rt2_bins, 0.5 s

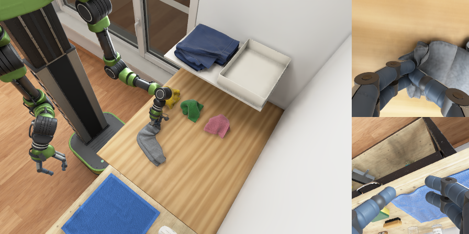R 376 -362 231, 40 -11 -91, 33 94 4, 37, tips 0 -27 146, 12 27 146, -12 27 146. L 470 193 31, 1 -1 -100, 7 -100 1, 0, tips 0 7 146, 12 -3 146, -12 -5 148. Base. Camera 953 -297 1241, -30 43 -85, 77 64 5

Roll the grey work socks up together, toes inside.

0 128 128 128 128 128 128 180 128 128 128 128 128 128 128 128 128 127 142 146 109 128 128 255 128 128 128 128 128 128 128 128 128 128 128 128
